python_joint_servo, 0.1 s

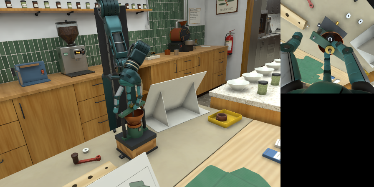R joints -20 19 102 -42 -101 -125, 493 61 1033, 2 -6 -100, -62 79 -6, 66, tips 0 -81 152, 21 12 159, -17 10 158. Torso joints 834. Base. Camera 1247 50 1334, -95 7 -32, 10 99 -8
arm.servo_j([-0.343, 0.330, 1.772, -0.734, -1.768, -2.174])
arm.gripper.move(0.066)
arm.move_thumb(0.000, -0.081, 0.152)
arm.move_index(0.021, 0.012, 0.159)
arm.move_middle(-0.017, 0.010, 0.158)
torso.move(0.834)
base.move(0.000, 0.000, 0.000)

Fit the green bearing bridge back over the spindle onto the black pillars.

arm.servo_j([-0.343, 0.336, 1.774, -0.733, -1.774, -2.179])
arm.gripper.move(0.047)
arm.move_index(0.006, 0.003, 0.153)
arm.move_middle(-0.003, 0.002, 0.152)
